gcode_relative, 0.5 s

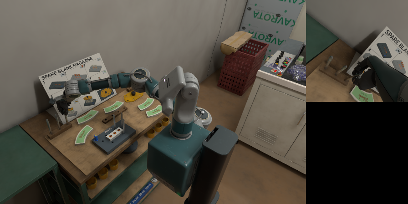R 713 81 121, 0 0 -100, 100 -2 0, 2, tips 15 37 124, 24 54 126, 6 54 125, -10 40 65, -21 39 59. Base. Camera -206 537 936, 47 -64 -61, -78 -62 5

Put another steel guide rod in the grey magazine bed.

G91 G1 X-41.2 Y-12.9 Z66.3 A0.0 B0.0 C0.0 S0.0
M100 (thumb) 0.9 1.5 -0.1
M100 (index) -0.5 -3.2 -1.5
M100 (middle) 0.1 -2.7 -0.8
M100 (ring) 0.1 -0.1 -4.1
M100 (little) -0.4 -0.3 -2.7
